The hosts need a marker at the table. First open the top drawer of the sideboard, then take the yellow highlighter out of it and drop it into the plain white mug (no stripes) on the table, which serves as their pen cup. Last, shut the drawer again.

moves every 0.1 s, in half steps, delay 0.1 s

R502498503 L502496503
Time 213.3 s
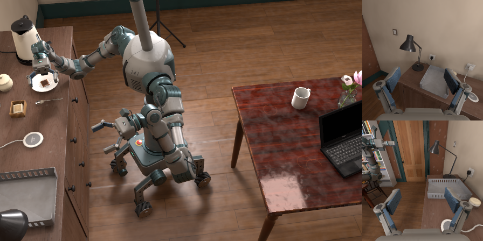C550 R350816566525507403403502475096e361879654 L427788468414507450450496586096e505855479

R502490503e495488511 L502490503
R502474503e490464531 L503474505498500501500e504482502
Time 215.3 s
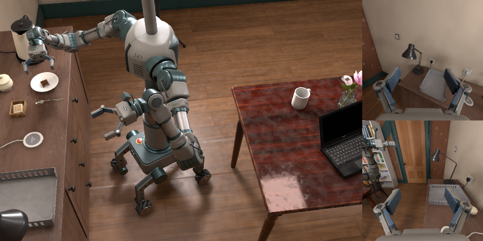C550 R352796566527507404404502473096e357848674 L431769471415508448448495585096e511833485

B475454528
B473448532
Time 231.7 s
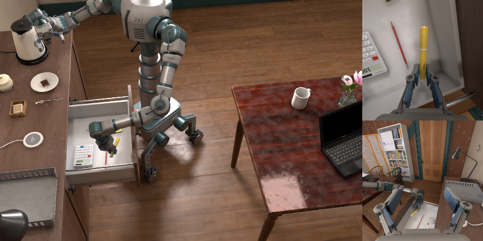C550 R358796605550506414413502450096e337848709 L415919549520597512596483478015e480852566

L513394525501500502500e522456472
L515396526498500504500e529440465
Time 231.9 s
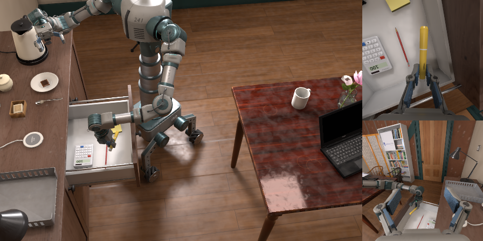C550 R358796605550506414413502450096e337848709 L416905552520597512596483478015e484846562

L515398529494500509500e535434466
L516414530487500516500e545446474
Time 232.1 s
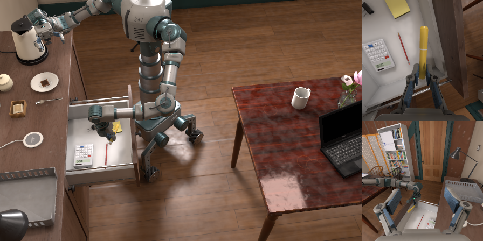C550 R358796605550506414413502450096e337848709 L417894555517598510596485478015e489839558

L514434527483502524500e550464485
L511454524479502526500
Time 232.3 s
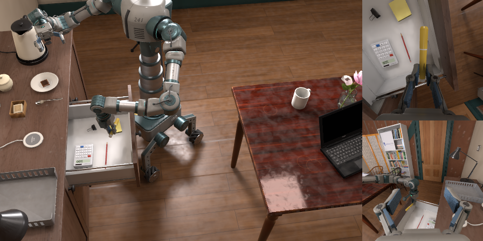C550 R358796605550506414413502450096e337848709 L419886558510599503597491478015e495835556

L508468519479500526500
L507474517479500526500
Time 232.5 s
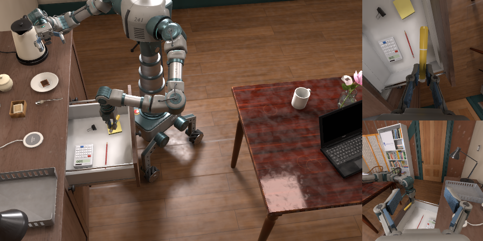C550 R358795605550506414413502450096e337848709 L420882560500600495598499478015e500834556

L509474516479502526500
L509476516479502526500
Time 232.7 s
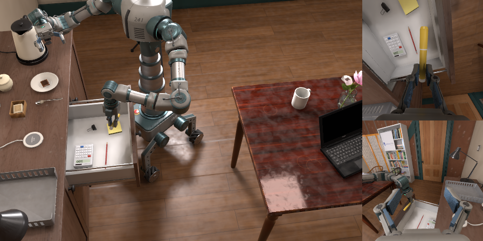C550 R358796605550506414413502450096e337848709 L420880562492599489597505478015e503833556

L506478515483502524500
L504484512487500516500
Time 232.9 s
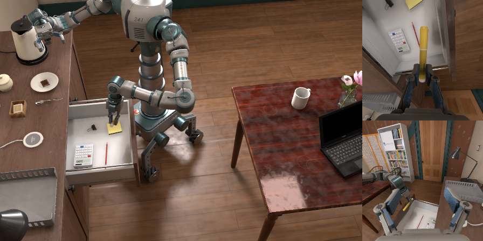C550 R358796605550506414413502450096e337848709 L421877564480596479596515476015e510832557

L503488508491500511500
hold
